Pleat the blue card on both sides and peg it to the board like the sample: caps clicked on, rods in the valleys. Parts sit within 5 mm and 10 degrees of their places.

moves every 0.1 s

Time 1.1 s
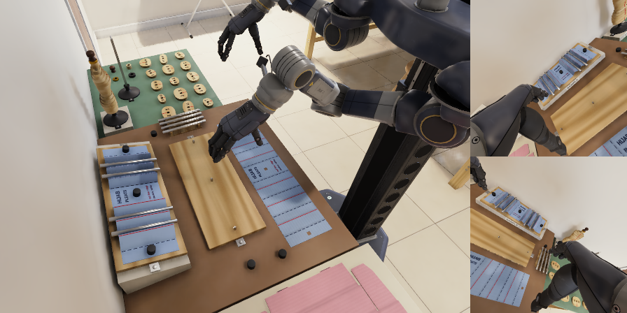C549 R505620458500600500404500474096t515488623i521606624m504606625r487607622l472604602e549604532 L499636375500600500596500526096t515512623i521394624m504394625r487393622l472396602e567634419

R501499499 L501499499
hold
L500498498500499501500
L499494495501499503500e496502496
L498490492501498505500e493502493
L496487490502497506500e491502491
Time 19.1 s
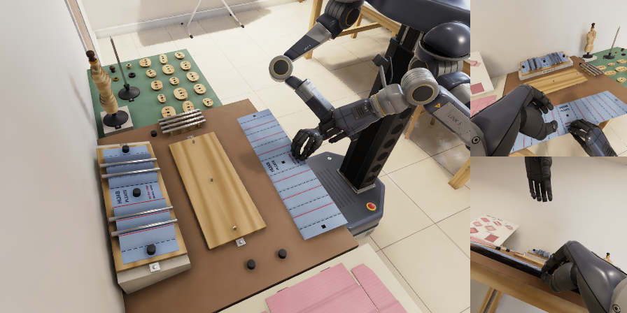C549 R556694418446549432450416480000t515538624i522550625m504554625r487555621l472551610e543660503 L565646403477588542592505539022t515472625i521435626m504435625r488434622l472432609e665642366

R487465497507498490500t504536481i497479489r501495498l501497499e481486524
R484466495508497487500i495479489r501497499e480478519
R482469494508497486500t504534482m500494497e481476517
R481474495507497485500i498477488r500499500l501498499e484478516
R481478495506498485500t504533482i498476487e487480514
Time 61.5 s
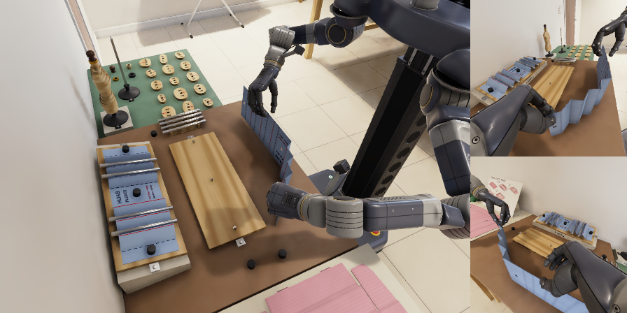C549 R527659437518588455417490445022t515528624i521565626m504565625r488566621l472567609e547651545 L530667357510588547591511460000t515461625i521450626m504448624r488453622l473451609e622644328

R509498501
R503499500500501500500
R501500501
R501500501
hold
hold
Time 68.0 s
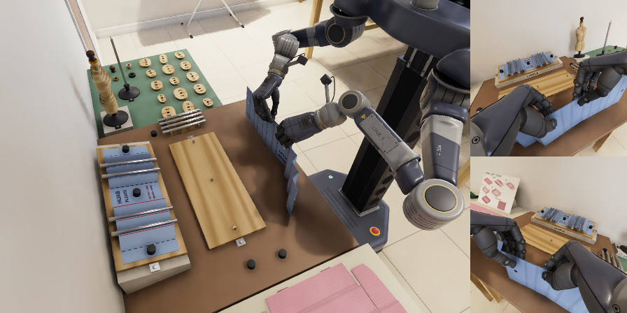C549 R528667437517588455415490448000t515541624i521551626m503550624r487548622l472549609e552656546 L537667418477588542595510531006t515468625i521445625m504447625r487448622l473446610e603639333

L501500500500501500500i500505500
R499500499 L500500500500506500500t500493498i500502499m500501499
R496501499 L498500500500512500500t502481494i499507497m500503498
R494501498 L497499499500514500500t503470487i499513493m500507496r500504500l500504500
R494500496 L497499499500513500500t503471487i498517492
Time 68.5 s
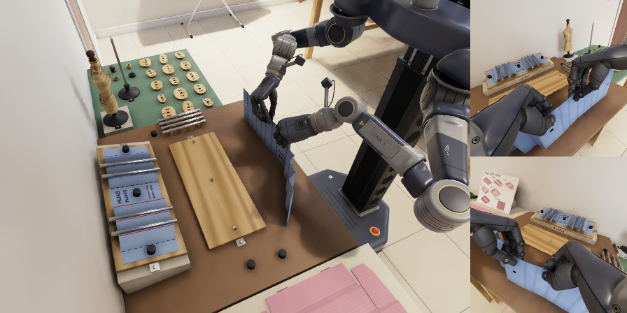C549 R526667436517587455415490448000t515541624i521551626m503550624r487548622l472549609e551656545 L536667418485588545598510514000t516460623i522446625m504451624r487451622l472449610e608637330

R493500494 L497499500500511500500t503471486i498521490m501508496e507487493
R492501492500501501500 L498499501501510501500t502470484i495522489
R493501489500502500500 L500498502501505501500l501502499
R496500486501502499500 L502499501500499501500i497523488
R499500485501501499500 L503499502500496502500
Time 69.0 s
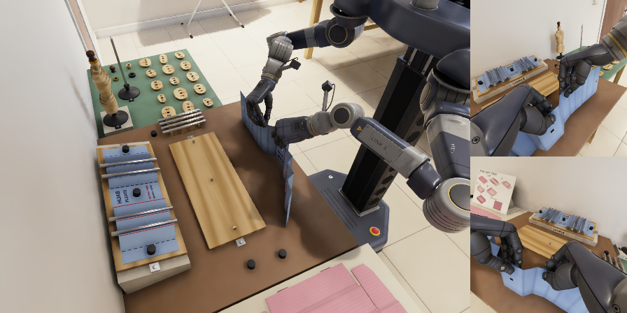C549 R522667431517588455414491449000t514540624i521550626m503551625r487550622l472549609e546655541 L535667417487588546599511506000t517459623i521446625m505452624r487453622l473453609e610633328

R502500486501501498500 L502500503500493502500
R505500487501501498500e487496487 L502500503500491502500
R507500487500501498500e488496487 L502499502499491503500
R509500488501501497500 L502499502499492503500
R510500490 L501499501499492503500
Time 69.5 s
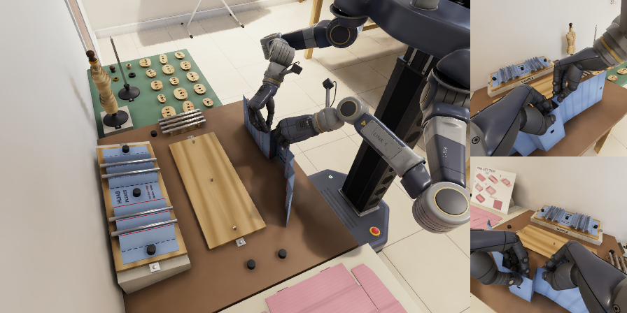C549 R524667424520588456413495451000t514541624i521551626m503551625r487549622l472549609e539654534 L536667417477588542597516521000t517459623i521447625m505452624r487453622l473453609e608639331

R510500492501501499500 L500499500500493502500
R511500495 L500499500500494501500
R509500496500500499500 L500499500500495501500
R507500497 Lt501471485l501500500
R506500499
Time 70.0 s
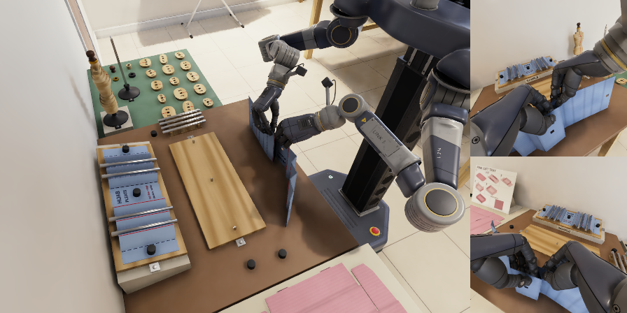C549 R527667422520588456412496452000t515541624i521551626m503551624r487549622l472549609e537654530 L536668417472587540595517528000t517459623i521447625m505452624r487453622l474452609e605642333

R504500500500500500500
R496500505500500501500 L500499499500499499500
R489500510500500502500 L499499499501499498500e498494499
R489500514499500503500 L499499499501500498500
R494500516499500503500 L499499499501500497500
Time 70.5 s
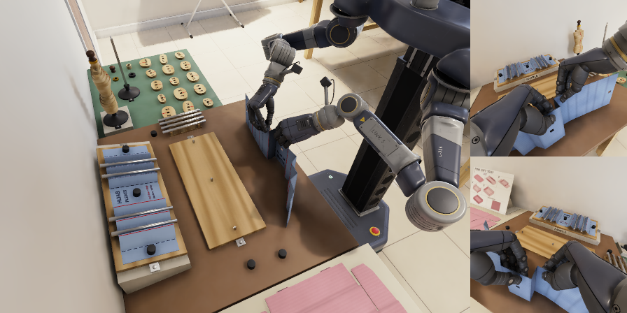C549 R523667426517588455412493452000t515541624i521551626m503550624r487548621l472549609e540654534 L535668417475588541595514528000t516459623i521448625m505451624r487453622l474452609e605640332

R498500514499500503500 L500499499502500497500t500472485i498521489m500509495
R501500511499500503500 L500499499501500498500
R502500506
hold
Ri497476488
hold
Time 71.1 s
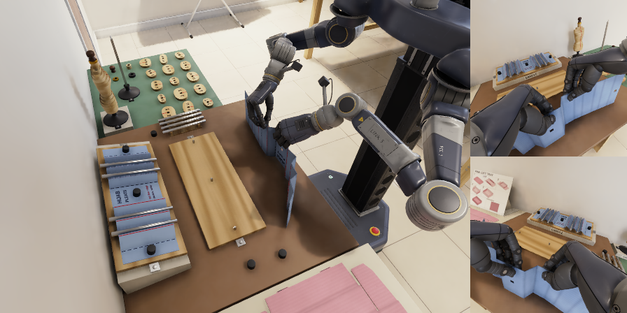C549 R523667430514588454413489453000t515541624i521552626m503550624r487548621l472549609e546656539 L535667417478588542595511528000t516459623i521448625m506451624r487453622l474452609e605640332

L501499500501500500500
hold
hold
R501499500t501519492i498487495m501496498r501498499 Lt499478490i499515493m499507496
Rt500499500i500499500m500499500r500500501 Lt498484493i499511495m498505497
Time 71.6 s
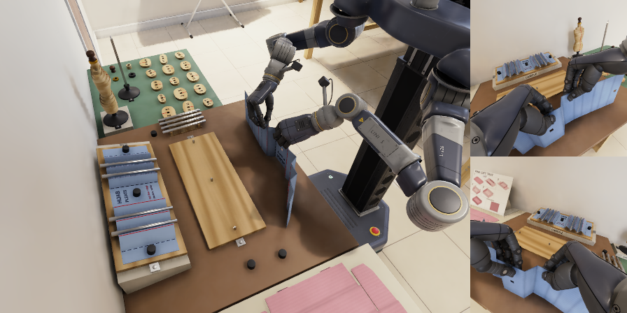C549 R523667430515588454413490453000t515540624i520552626m503550624r487548621l472549609e545656539 L535667417478588542596511528000t516460623i521448625m506451624r487453622l474452609e605640332

R501498500t500499500i500501500m500502500r500502500l500502500 Lt498488495i499509496m499504497
R500498503500501500500t500498500i501503500m500503500r500503500l500503500e499496503 Lt497491497i499508497m499503498
R496499518500503500500t500498500i500504500m500504500r500504499l499505500e512497516 Lt498493498i500507497m500504498l498499500
R491501533500505501500t500493500i500511500m500509500r500512500l499512501e527500525 Lt498495498
R490501538500506500500t500492500i500510499m500509500l500510500 Lt498495498m501503499
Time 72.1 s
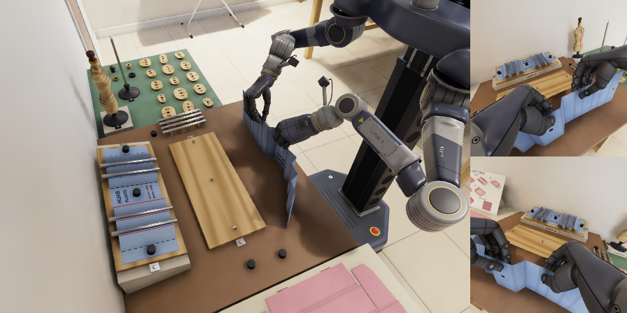C549 R520667440512588453410489458010t515534624i521560626m503558624r487556621l471558609e551655545 L535667417478588543595511528000t515462624i521448625m504451624r487453622l473452609e605640332

R491500534500505500500t500496500i500505499m501507501r500509500l500507500 Lt498495498i500506498m501502499
R495500519t500499500r500504500l501505500 Li500505498
R499500505 Lt499495499
hold
Li499504499
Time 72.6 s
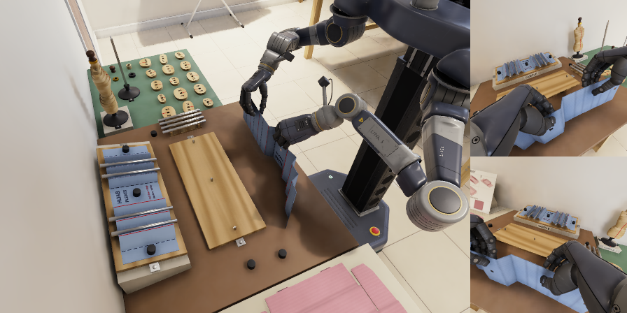C549 R517667447510588453409489460016t515531624i521563625m504562625r487562621l473565609e559656551 L535667417478588543595510528000t514462624i521448625m504451624r487453622l472451609e605640332

hold
Lt499495498
Li500505498m500503499
hold
Rt500505500i500496500m500496500r500496500l500496500
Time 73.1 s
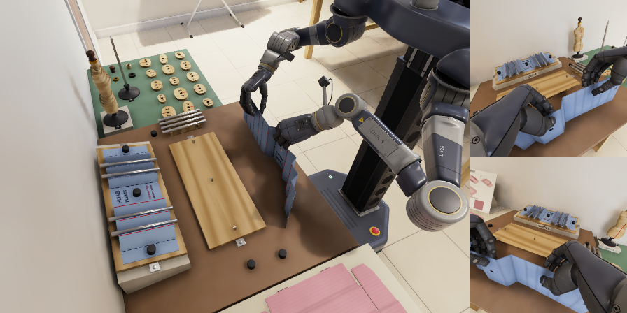C549 R517667447510588453409489460016t515532624i521563625m504562625r487562621l473565609e559656551 L535667417478588543595510528000t514463624i521449625m504451624r487453622l472451609e605640332

R501499501500499500500i500495500m500495500l500495500
R502498501500498500500t500505500i500495500m500495500r500496500l500495500
R502498500500498500500t500505500i500495500m500495500r500495500l500495500
R501498500500498500500t500504500i500495500m500495500l500495500
R501498500t500504500i500495500m500494500r500495500l500495500
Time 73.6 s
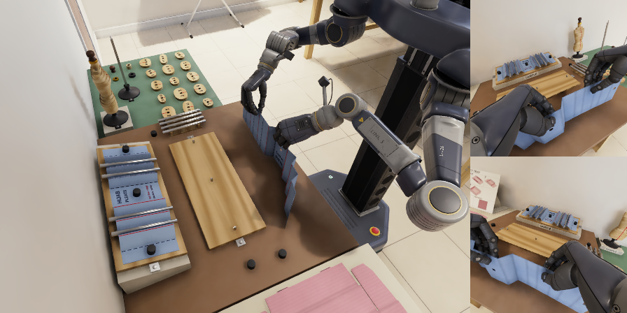C549 R518667447512588453410490457000t515539625i521555626m504554626r487555621l472556609e559655552 L535667417478588543595510528000t514463624i521449625m504451624r487453622l472451609e605640332

Rt500503500i500496500m500498500r500495500l500496500 Lt500494499
Rt500504498i500498499m500500499r500494500l500495500
Rt501509497i499496498m500499499
Rm500499499
Rt501509497i499495498m500498499l500498500
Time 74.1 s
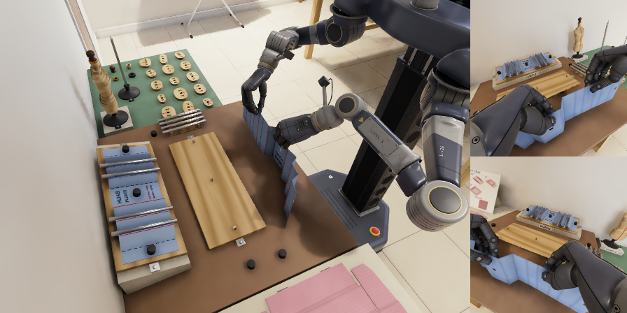C549 R518667447512588453410490457000t515540624i521554625m504553625r487550622l472550609e559655552 L535667417478588543595511528000t515462624i521449625m504451625r487453622l472451609e605640332

hold
Rr501498499 Lt500495499i499503499
L501499500t500498500i500501500m500501500
Lt500501500i500499500m500499500r500499500l500499500
L501498500t500502500i500498500m500498500r500497500l500497500
L501496500t500504500i500497500m500497500r500496500l500496500
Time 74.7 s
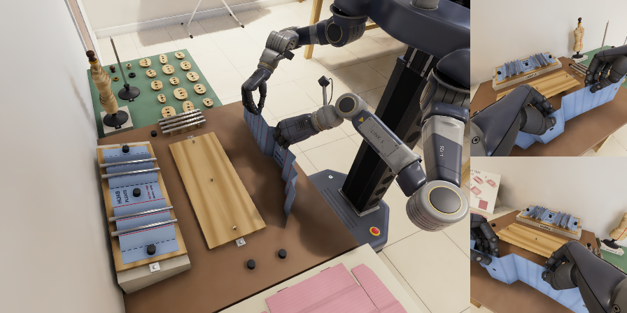C549 R518667447512588453410489457000t515541624i520554625m504552625r488549622l472549610e559655552 L535667417478588543595510528001t515464625i521447625m504450625r487452622l472450609e605640332

L500486502t500505500i500496500m500495500r500495500l499495500
L497477505t500509500i500490500m500488500r500485500l499486501
L488478514500501500500t500506500i500490500m500488500l500488500e474483508
L479484523500502500500r500490500l500491500e465484515
L478493524500502500500r500496500l501494500
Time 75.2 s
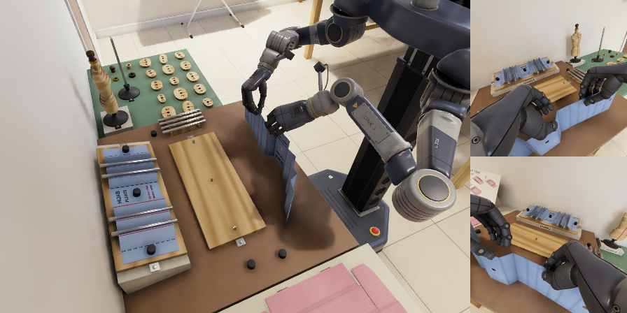C549 R518667447512588453410489457000t515541624i520554625m504552625r488549622l472549610e559655552 L530658423479588543596510526021t515472625i521436625m504436625r487436622l472436609e594633336

L483500519500502500500r500498500
L492502509m500499500
L499500502
Lt500499500
hold
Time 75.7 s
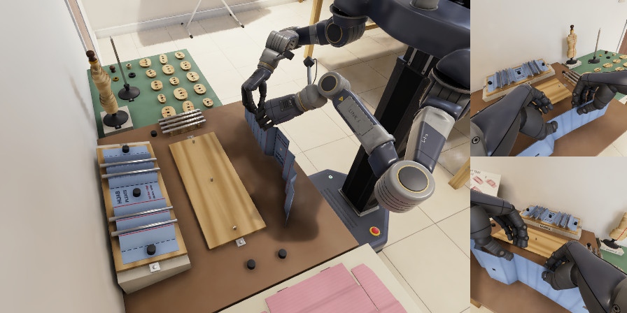C549 R518667447512588453410489457000t515541624i520554625m504552625r488549621l472549610e559655552 L525658428480588543596510525022t515472625i521435625m504435625r487434622l473432609e588633340

Rt500508497r500499500
hold
hold
Rt501516494i500490496m501496498r500498499 L500507499500501500500t500494500i500505500m500504500r500506500l500505500
Rt503528487i499483493m501493497r501496498 L499513499
Rt504534481i499480490m501491495r501495498 L500516498500501500500t500494500i500505500m500504500r500506500l500505500
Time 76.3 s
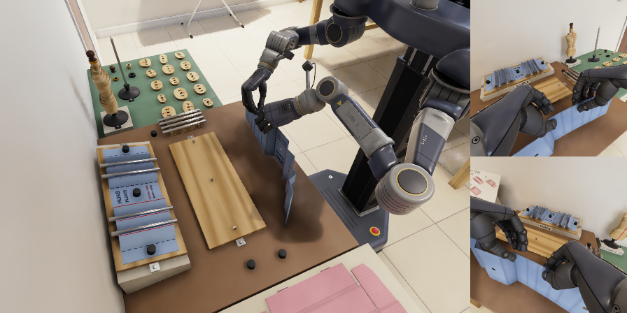C549 R518667447512588453410490457000t516542624i519554626m504552625r488548621l472549610e559655552 L524662428480588543597510523013t515467625i521439625m504438625r487439622l473436609e589635340

Ri499479490 L501515499t500494500i500505500m500504500r500506500l500505500e505507498
Ri500478489m500491495 L501510500t500495500i500505500m500504500r500506500l500505500
L501504500t500495500i500506500m500504501r500506499l500506500
Rt503532482 Lt500494500i500506500m500505501r500505499l500506500
Ri498479490 Li500506500m500505500l500505500
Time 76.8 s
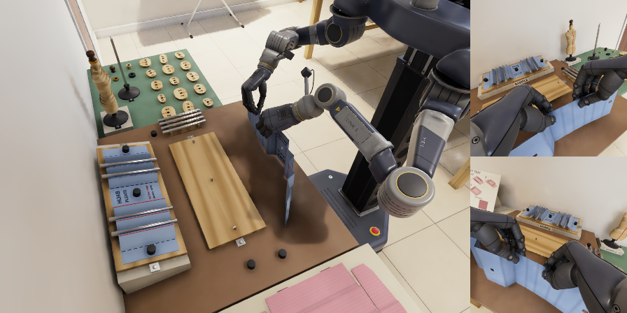C549 R518667447512588453410489457000t516543623i521554626m503551624r488548622l472549610e559655552 L524666427480588544597510523000t515460625i522445626m504444626r487448621l473445610e591637339

Lt500498499i500501499m500506499r500502500
L501500500500502500500t501486494i499509496m500503498r500504500l500504500
R499500499 L501501501500507500500t503472486i498516492m500505496
R497502499 L500502501500512500500t505463479i498522489m500508495r500502500
R496502498500499500500 L500502500500513500500t505466481i498523489
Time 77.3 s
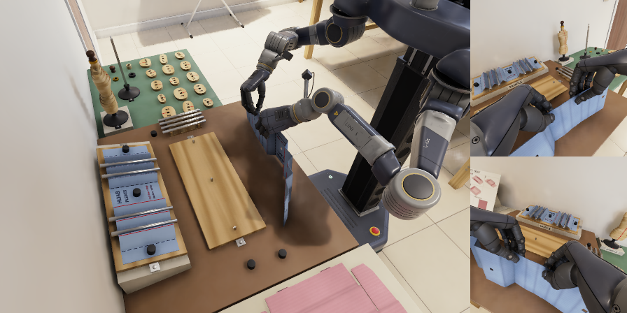C549 R517667447512588453410490457000t516543624i522554626m503551624r488548622l472549610e559655551 L524667428486588545599510511000t515456623i520444626m503447624r487452621l473449610e593637338

R495502497 L500501500500512500500i499524489
R493502495500499500500 L501501501500510500500t504468482i499525488e505493495
R492502492500498500500r501494497 L501501502500508501500
R493501488500498500500 L502501502500503501500
R495500485500498499500 L503501502500498501500
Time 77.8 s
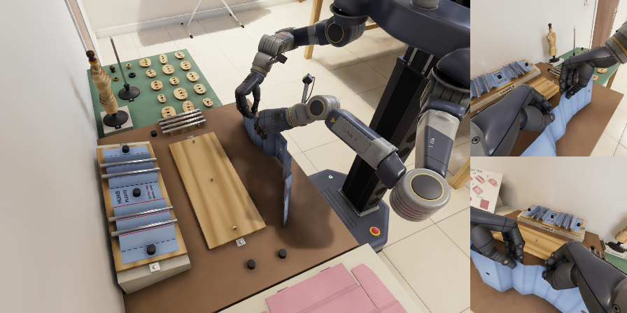C549 R512668443514588454412490454000t515542624i522553625m503551625r487549622l472549610e555654549 L524667427491588546599511499000t516456624i520444626m503449624r487452621l473449610e595635336

R499499484501498499500 L503500502500494502500
R502499484501499498500e482494490 L503500502500492502500
R504499485501499498500e483494490 L503500502500490502500
R506499486501498498500e486496490 L503501502499489502500
R509499488501498498500e488496491 L502500503499490503500
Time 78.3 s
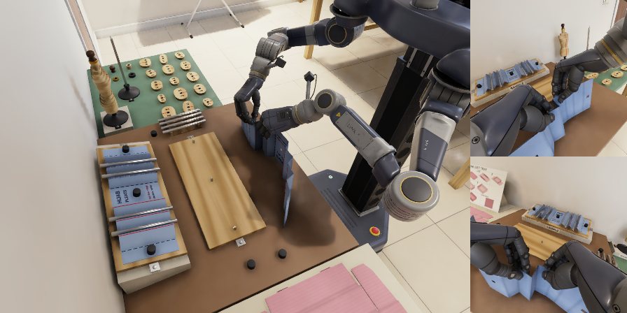C549 R513668436519588456413494451000t516542624i522553625m503551625r487549622l472549610e546652544 L524667428480588543598515516000t515456624i520445626m503447624r487452621l473449610e593639338

R510499490501498498500 L502500502499491503500
R511500492500498498500 L502500501500492502500
R511500494500498499500 L501499501500492501500t503468482e492502506
R510500496500498499500 L501499501500494501500
R507500498500498499500 L501499501500496500500
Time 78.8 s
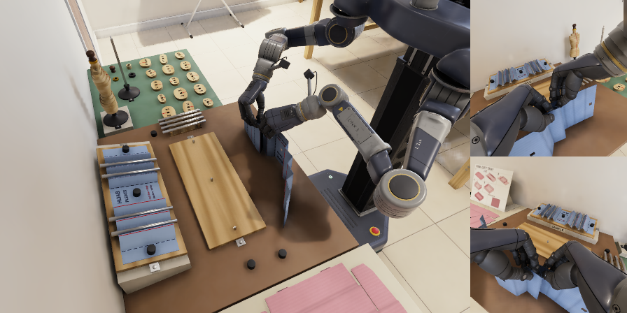C549 R517668433522588457415496448000t516542624i522553625m503551624r487549622l472549610e544651542 L525667428472588540594517528000t514456624i520446626m503446625r487452621l473449610e590642342

R506500498 L500500500500497500500
R504500499500498500500
R496500502500498501500 L500499500501498499500
R488500507499498502500 L500499500501498498500
R487500512499499503500 L500499500501498498500
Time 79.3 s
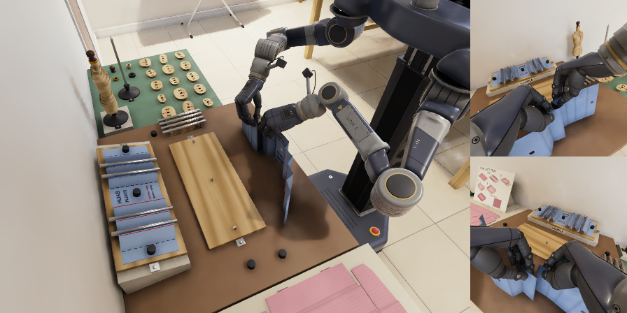C549 R514668435521588457416494446000t516542624i522553626m503551624r488548622l472549610e545652543 L525667428473588539594515531000t514456623i520446626m503446625r487452621l473449610e589642343

R490500515499499503500t502532483m502492496r501494497 L500500500502498497500m502510494
R495499514499499503500 L501500500502498497500
R499499510499499502500 L501499500501499498500
R501499505
R500500502500500501500
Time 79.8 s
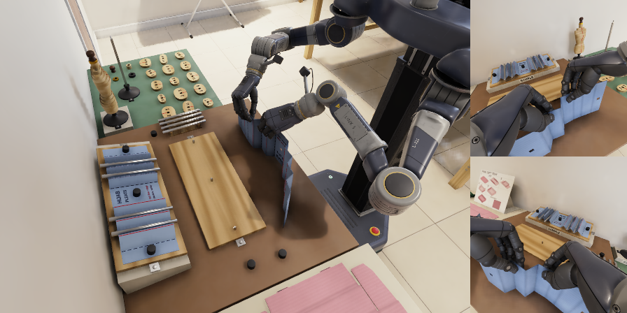C549 R511668440519588456417490444000t516542624i522553625m505551625r487547621l472549610e551653547 L524667428475588541594511534000t514456623i521446626m503446625r487452621l473449610e588642343

hold
R501499500
Lt503469483
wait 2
Rt500517493i499489496m500496498r501498499 Lt502476488i499520491m501507497
R501498500t501500500i500499500m500499500r500499500 Lt501482492i499516493m501505498
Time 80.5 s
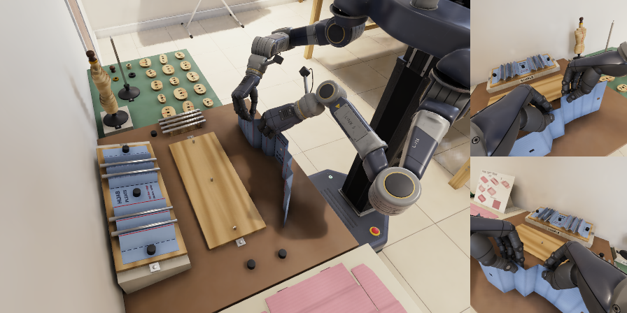C549 R511668440518588456417489445000t516542624i522553626m505551625r487547621l472549610e551653547 L524667428475588541594511534000t514456624i520446626m504446625r487452621l473449610e588642343

Rt500499500i500501500m500502500r500502500l500502500 Lt500486494i499514494m501504498
R500498502t500498500i500503500m500503500r500503500l500503500 Lt500489496i500513495
R495498517500504500500t499498500i500504500m500504500r500503499l500505500e510497510 Lt500490497i501511496
R489499533500509500500t499493499i500508499m500508500r500507499l499510500e522499517 Lt500491497
R489499537500510500500t498492499m500508500r500512500l500510500e526501517 Lt500491497i499509497m500503499
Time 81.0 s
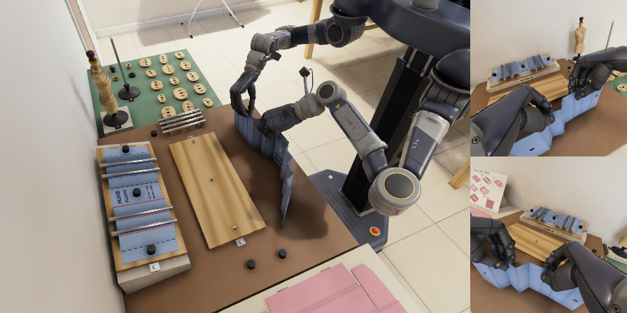C549 R508668448515588455414489450006t516537624i522558626m505556625r487552621l472555609e556653551 L524667428475588541594511534000t514458624i521447626m504446625r487452621l473449610e588642343

R491499532500509500500t499495500i499504500m499506500r500511501l500506500 Li499508497
R495499519500505500500l500506500 Lt500492497i499507497
hold
Rl500503500 L501500499
Lt500492498i500506498
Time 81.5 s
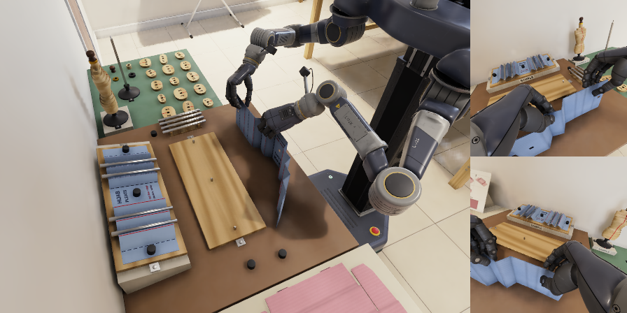C549 R505667457512588453410489458016t515531624i521562626m504562625r487562622l472565609e563653555 L524667428475588541594511534000t514459624i521447625m504445625r487452621l473449610e588642343

hold
hold
R502499501500498500500t500505500i500494500m500496500r500495500l500494500 Lt501493497
R503498502500496500500
R502498502500496500500t500505500i500494500m500496500r500494500l500494500
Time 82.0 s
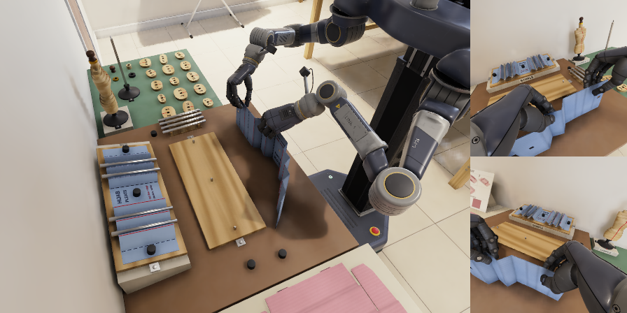C549 R506667457513588454411489455009t515535624i521558626m504559625r487559622l472561610e563653555 L524667428475588541594511534000t514459624i522447626m504445625r487452621l473449610e588642343

R501498501t500504500i500494500m500496500r500494500l500494500
R501498500500499500500t499504500i500494500m500496500r500494500l500494500
Rt499504500m500496500r500495500
Rt499500500m500496500
Rt500502499i500496498m499500500r500497500l500497500
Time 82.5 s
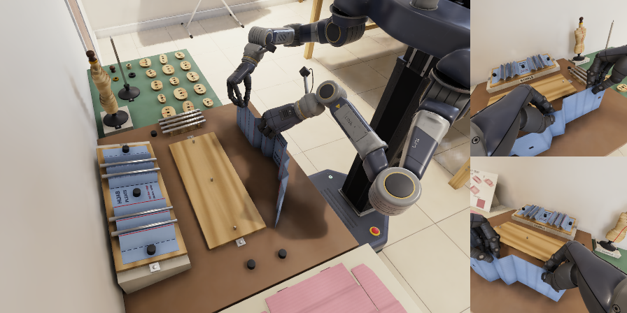C549 R506667458514588454412490453000t515538625i521553626m504553625r487551622l472554610e563653555 L524667428475588541594511534000t514459624i522447626m504445625r487452621l473449610e588642343

Rt501507498i499493498r500496500l500495500
Rt501512496i499493497m500500499
Rt501511497i499493498
Rr501497499
Rt501509497
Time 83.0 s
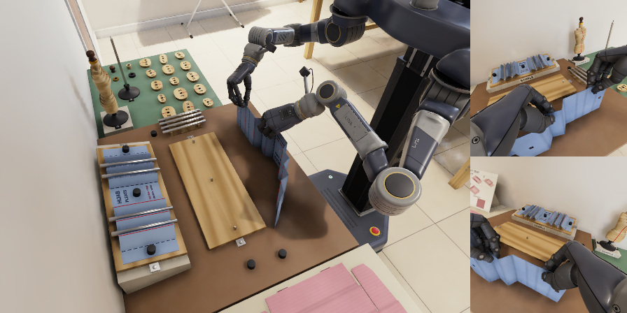C549 R506667458514588454412490453000t515539625i521552626m504553624r487549623l472549610e563653555 L524667428475588541594511534000t514459624i522447626m504446625r487452621l473449610e588642343

Lt501493498i499505498
Lt501497499i500502499m500501499
L501498500t500501500i500499500m500499500
Lt500502500i500498500m500498500r500498500l500498500
L501498500t500503500i500497500m500497500r500496500l500496500
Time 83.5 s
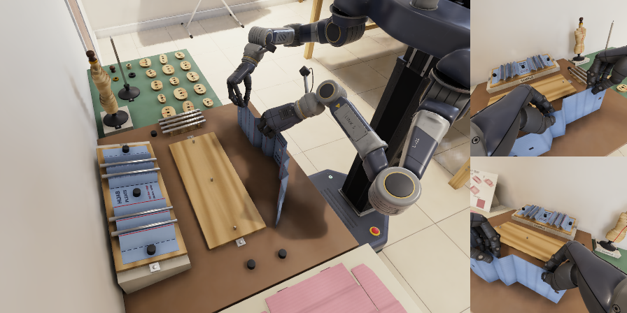C549 R506667458514588454412490453000t515539625i521551626m504553624r487548622l472549610e563653555 L524667428475588541594511534001t514461624i521445626m504444625r487451621l473448609e588642343

L500490501t500504500i500496500m500496500r500495500l500495500
L499478502t500509500i500490500m500491500r500487500l500486500e491485502
L491477511500501500500t500509500i500491500r500489500l500490500e483483508
L481484521500503500500r500491500e477487518
L479493524500503500500t501503500r500494500l500495500e478493521
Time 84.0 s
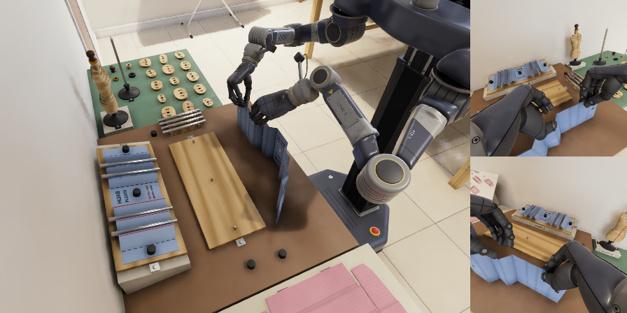C549 R506667458514588454412490453000t515539625i521551626m504553624r487548622l472549610e563653555 L518658435477588541594510531021t514471624i522435626m504435625r487437621l473436610e581636348

L482500520500503500500e484497517
L489502512
hold
hold
hold
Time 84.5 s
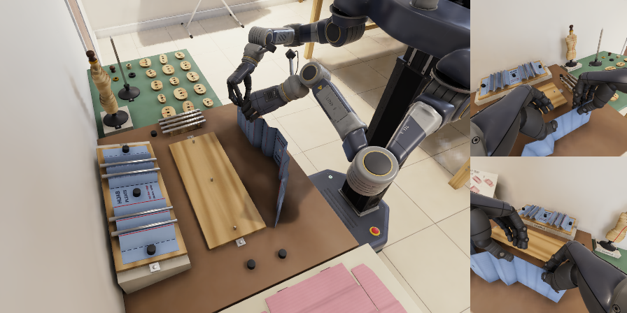C549 R506667458514588454412489453000t515539625i521551626m504553624r487548622l472549610e563653555 L514659439478588542595510529021t515471624i522435626m504435625r487434621l473432610e576635353

hold
L501507500t500498500i499502500m500501500r500501500l500502500
Rt501519493i499489496m500497499r501497498 L501514499500501500500t500494500i499506500m500505500r500504500l500505500
Rt503530485i498483492m500494497r501495497 L501516499i500506500l500505500
Rt505537480i498479490m501493497r501494497 L501515499t500495500i500506500m500505500r500504500l500506500
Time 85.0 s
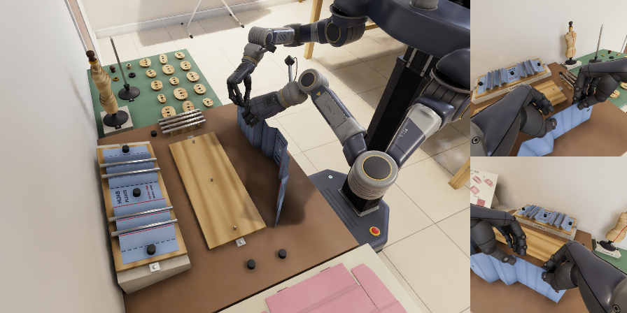C549 R506667458514588454412490453000t516540624i523551626m504551623r487548622l472549610e563653555 L514665439478588542595510528011t515466624i521440626m504439625r487437621l473437610e577638352

Rt504536480 L502510500t500496500i500506500m500505500r500504500l500506500
L502504500t500496500i500506500m500505500r500504500l500506500
Ri497477489 L502501500t500496500i500507500m500505500r500504500l500506500
Ri497477489m500494497 Lt500496500i500504499m500505500r500504500l500505500e500496498
Lt500496500i500501499m500505500r500505500
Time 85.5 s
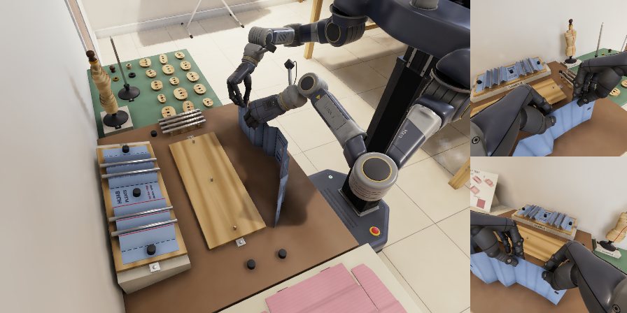C549 R506667458514588454412489453000t516541624i521552626m505551623r487547622l472549610e563653555 L514667439478588542595510528000t515462625i521447626m504447625r487443621l473446610e578639352

L501500499500501500500t500493497i500507497m500501499r500510500l500506499
R499499499 L501500499500507500500t502478490i499513494m500503497
R497500498 L500500499500512500500t504467482i498520491m500506496
R496500497 L500499499501513500500t504464480i498521489m500507496
R495500496500499500500 L500499500501512500500i497523489
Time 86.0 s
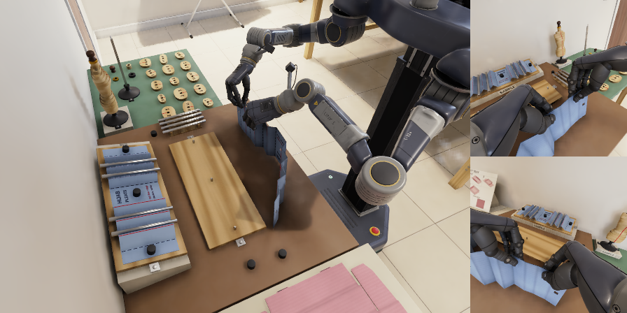C549 R504667457515587454413490452000t516541624i521551626m505551624r487548622l472549610e562653554 L514667439485588545599510513000t516458623i521446627m503450623r487453621l473451609e581639349

R494499494 L501500500500511501500t503468482i498526487m501506497
R493499491 L501500500500509501500t503469483
R494499487501499500500t504535481i497479490r502492496 L502500501500503500500i497528487
R496499485 L503500501500498501500e498497501
R499499484500499499500 L504500502500495502500e497501504
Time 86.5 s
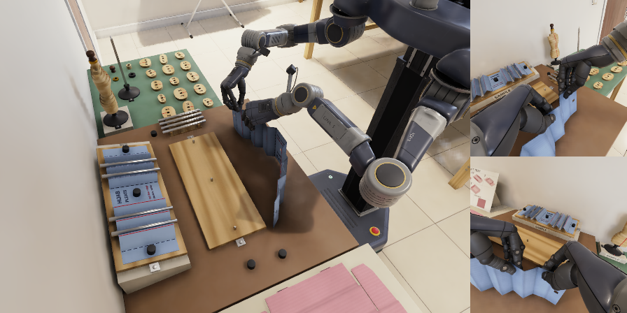C549 R501667451516588455414491450000t515540624i522551626m505551624r487549623l472549610e555651551 L514667438486588546599512507000t517458623i521446627m504450623r487453621l473451609e582638347

R501499485500499498500 L503500502500492502500e496505506
R504499486501499498500 L504499503500490502500
R506499486501500498500e487492494 L504500503499490502500
R508498488501500498500e489493495 L503500502499491503500
R510499490501499498500 L502500502499491503500
